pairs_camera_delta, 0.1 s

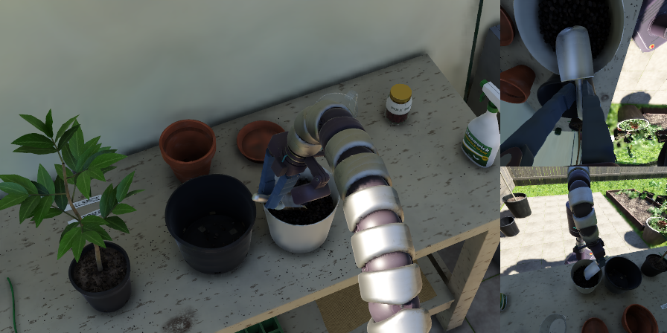R 52 85 1855, -29 61 73, 49 76 -43, 17. Camera 2659, -3 -59 -81

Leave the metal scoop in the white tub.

position x=+19 y=+4 z=+27 rotation rx=-0.2 ry=-0.3 rz=+0.6 grip=-17
